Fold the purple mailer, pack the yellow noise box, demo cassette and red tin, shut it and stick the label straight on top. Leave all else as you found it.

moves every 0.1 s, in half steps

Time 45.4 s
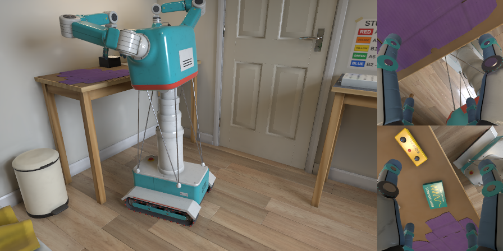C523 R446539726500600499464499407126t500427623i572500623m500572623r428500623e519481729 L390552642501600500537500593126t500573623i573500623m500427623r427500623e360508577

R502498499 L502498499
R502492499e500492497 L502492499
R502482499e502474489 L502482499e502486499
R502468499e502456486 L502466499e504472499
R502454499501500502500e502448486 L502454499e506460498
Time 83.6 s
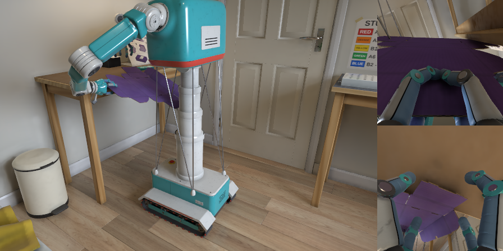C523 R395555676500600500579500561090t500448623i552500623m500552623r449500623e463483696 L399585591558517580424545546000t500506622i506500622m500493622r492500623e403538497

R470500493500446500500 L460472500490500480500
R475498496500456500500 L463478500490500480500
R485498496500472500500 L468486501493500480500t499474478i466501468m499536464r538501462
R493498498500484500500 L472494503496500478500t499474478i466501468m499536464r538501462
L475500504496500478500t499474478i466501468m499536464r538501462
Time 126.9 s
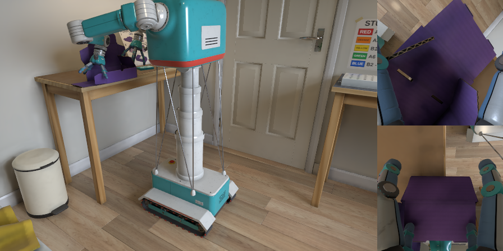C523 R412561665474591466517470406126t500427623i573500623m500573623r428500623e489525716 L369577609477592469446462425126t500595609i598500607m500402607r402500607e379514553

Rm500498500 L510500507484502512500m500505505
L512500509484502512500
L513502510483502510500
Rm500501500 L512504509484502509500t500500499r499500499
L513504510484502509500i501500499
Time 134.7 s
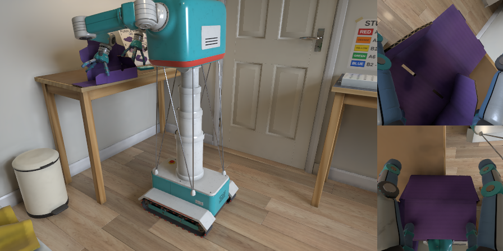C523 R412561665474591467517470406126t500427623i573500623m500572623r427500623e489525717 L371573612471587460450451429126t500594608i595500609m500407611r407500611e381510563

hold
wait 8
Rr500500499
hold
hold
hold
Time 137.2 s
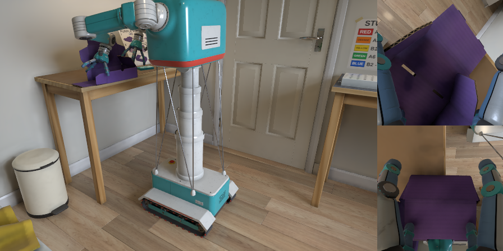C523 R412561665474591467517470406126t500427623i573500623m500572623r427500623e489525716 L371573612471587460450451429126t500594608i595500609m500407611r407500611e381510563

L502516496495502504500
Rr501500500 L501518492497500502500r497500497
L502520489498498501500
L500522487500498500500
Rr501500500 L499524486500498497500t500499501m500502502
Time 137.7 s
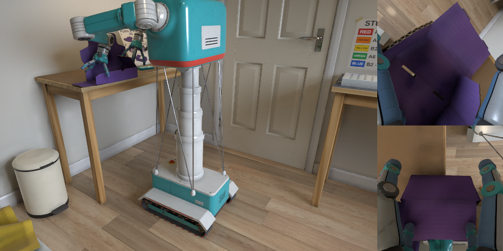C523 R412561665474591467517470406126t500427623i573500623m500572623r427500623e489525717 L371575611474590465450456426126t500594608i597500608m500406610r404500608e380510560

L499526486502496496500i499500501
L499528486504496495500
L499528488504498495500
L499528488504498495500
L500524490500498497500
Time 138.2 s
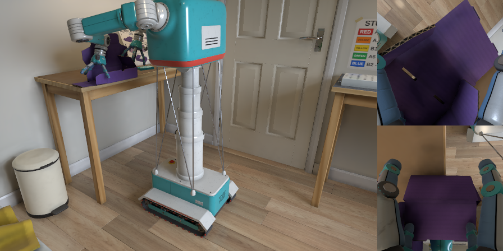C523 R413561665474591467517470406126t500427623i573500623m500572623r427500623e489525716 L370578609481594472449466421126t500594609i601500604m500405609r403500608e379512554

Li496500504
hold
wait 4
Rr501500501
hold
hold
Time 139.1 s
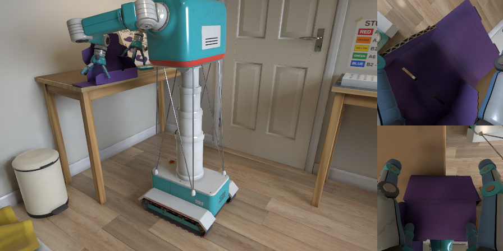C523 R413561665474591467517470406126t500427623i573500623m500572623r427500623e489525717 L370578609482594472449466421126t500594609i601500604m500405609r403500608e379512553

Rr502500501
hold
hold
R499500498
hold
hold
hold
hold
hold
Rr502500500
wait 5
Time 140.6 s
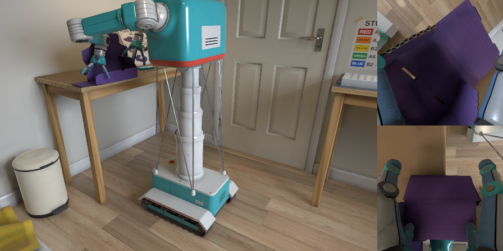C523 R413561665474591467517470406126t500427623i573500623m500572623r427500623e489525716 L370578609482594472449467421126t500594609i601500604m500405609r403500608e379512553

hold
hold
Rr501500501
hold
hold
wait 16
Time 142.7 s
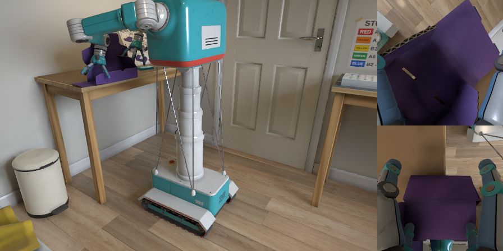C523 R413561665474591467517470406126t500427623i573500623m500572623r427500623e489525716 L370578609482594472449467421126t500594609i601500604m500405609r403500608e379512553

hold
hold
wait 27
R498500497498500501500t500504500i496500500m500496500r505500500 L500518493496502501500
R498502497495500504500t500512500i488500500m500488500r512500500 L498518494
R496506495490500507500r512500500 L498518494496504501500
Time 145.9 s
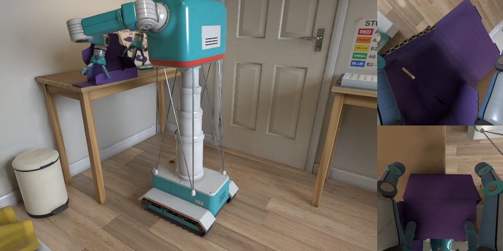C523 R412562665472589464517468407116t500435624i565500624m500565624r435500624e490526717 L370578609482594473448467421126t500594609i601500604m500405609r403500608e379512553

R494508495489500508500t500510499i490500499m500490499r511500499 L496518495497506502500
R492508493489500508500t500507499i490500499m500490499r511500499 L496518495497506502500
R491506492490502507500t500506500i496500500m500495500r505500500
R487506490492502506500t500505500i495500500m500494500r505500500 L499518496496504501500m500504503
R483508488494502505500t500502501i494500500m500493501r507500501
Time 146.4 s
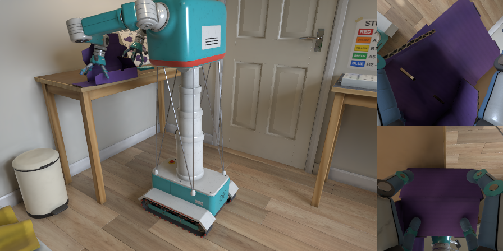C523 R410563663465583456519460410096t500446623i554500623m500555623r446500623e493531716 L370578609481595474446468422126t500594609i601500604m500405609r404500609e379512552

R482508486t500512501i473500497m500473498r528500497
R482508486497500502500t500529496i453500486m500452487r546500487
R483508488t500537490i451500480m500449480r548500480
R484510489502500499500t500490500i521500503m500521502r478500503
R486510488506500498500t500476503i538500509m500546508r460500509
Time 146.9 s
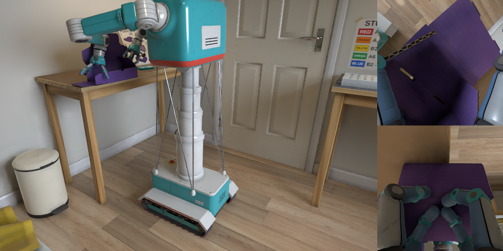C523 R406565659465582455519459411042t500465622i523500620m500520618r480500618e490533713 L370578609481595474446468422126t500594609i600500604m500404609r404500609e379512552

R486508488508500497500m500557507r449500508
R486514488506500495500m500544496r462500498
R487512490505502494500m500518497r475500496
R490508493505502494500m500493501
R491504494505500496500i501500500m500484503r495500499
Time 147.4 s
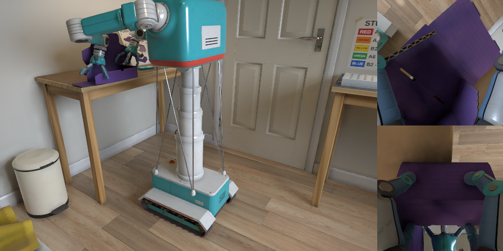C523 R404568657468585459518463409104t500448623i551500623m500566621r431500620e485532710 L370578609481595475446468422126t500594609i600500605m500404609r404500609e379512552

Rm500482503r502500501
Rm500484502r506500502
R498500501m500487501r510500502
Rm500489500r513500502
Rr512500501
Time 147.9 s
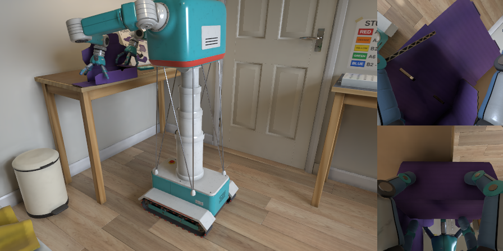C523 R403568656468586460518464409089t500448623i552500623m500550623r442500622e484531710 L369578609481595475446468422126t500594609i600500605m500404609r404500609e379512552

Rr508500501
hold
Rm500496501
Rm500497501
Rm500498501
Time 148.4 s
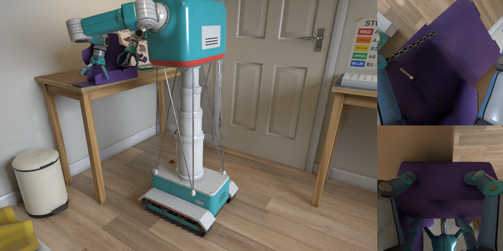C523 R403568656468586460518464409087t500448623i552500623m500549623r448500623e484531710 L369578609481595475446468422126t500594609i600500605m500404609r404500609e379512552

hold
Rm500499500
Rm500499500
Rm500501500
hold
Rm500501500
Rm500502500
hold
Rm500502500
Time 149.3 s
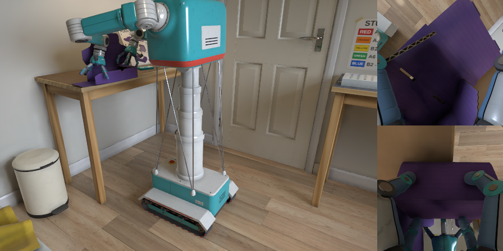C523 R403568657468586460518464409089t500448623i552500623m500550623r448500623e484531710 L369578609481595475446468422126t500594609i600500605m500404609r404500609e379512552

Rm500502500
Rm500502500
hold
hold
Rm500501500
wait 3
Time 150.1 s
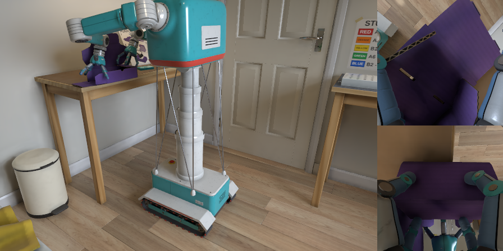C523 R403568657468586460518464409091t500448623i552500623m500552623r448500623e484531710 L369578609481595475446468422126t500594609i600500605m500404608r404500609e379512552

hold
hold
hold
hold
hold
hold
hold
Rm500499500
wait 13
R498502501503500498500t500505500i494500500m500494500r505500500
R497504500508500497500t500512500i487500500m500488500r512500500
R496506498512500493500r512500500
R496506498516500491500i488500500m500488500r512500500
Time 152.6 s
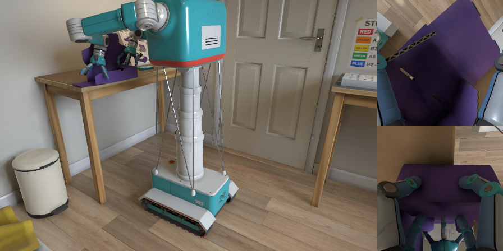C523 R403569657471589465516469406075t500457623i542500623m500545623r458500623e482530709 L369578609481595475446468422126t500594609i600500605m500404608r404500609e379512552

R494508499517502492500t500493500i501500500m500488500r512500500
R494508499517502492500m500488500r512500500
R496508501515502494500m500488500r512500500
R497508502516500495500m500488500r512500500
R498508504516500495500m500487500r507500500
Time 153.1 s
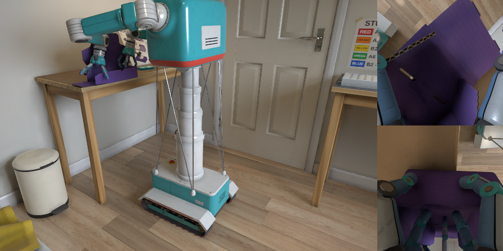C523 R402571657476595479515482403070t500450623i544500623m500533624r472500624e477526705 L369578609481595475446468422126t500594609i600500605m500404608r404500609e379512552

R496506505516502495500t500499500m500487499r498500499
R499506506518502497500m500485499r496500499
R498504507516502498500t500508500i490500499m500489496r511500497
R499504506516502498500r513500497
R499504506517502500500
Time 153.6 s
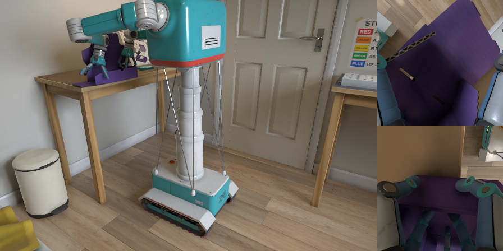C523 R402573658478597494512496401055t500456623i536500622m500524623r481500621e473523703 L369578609481595475446468422126t500594609i600500605m500404608r404500609e379512552

R499504506517502500500
R500504507514502499500
R500502507514502499500
R500502507513502500500
R499500506511502502500t500501500i498500500m500496499r503500499
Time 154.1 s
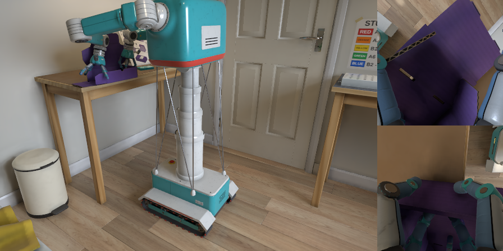C523 R402574659478597507511509401051t500458623i534500622m500522621r483500621e471522701 L369578609481595475446468422126t500594609i600500605m500404608r404500609e379512552

R500502507511502502500t500502499i497500499m500495498r504500498
R500502507512502503500t500503499i496500499m500494497r506500497
R500500507512502503500t500504499i495500499m500493497r506500497
R502500509511502502500i495500499m500492497r507500497
R503500508510502503500t500504500i495500499m500492497r508500497
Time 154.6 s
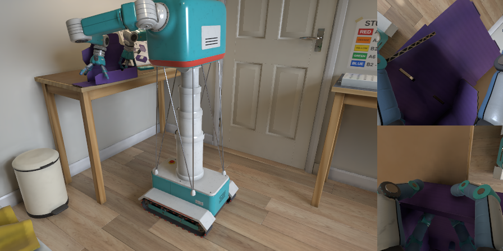C523 R402574660475595516510519402045t500462622i528500621m500520620r485500620e469521699 L369578609481595475446468422126t500594609i600500605m500404608r404500609e379512552

R503500508508502504500t500503500i495500499m500490496r509500496
R504500509508502504500t500504499i495500498m500489495r510500495
R504498509507502502500t500503499i496500498m500488495r510500494
R503498508507502502500t500503499i495500498m500487494r511500494
R503496508t500503499i494500498m500487494r511500494
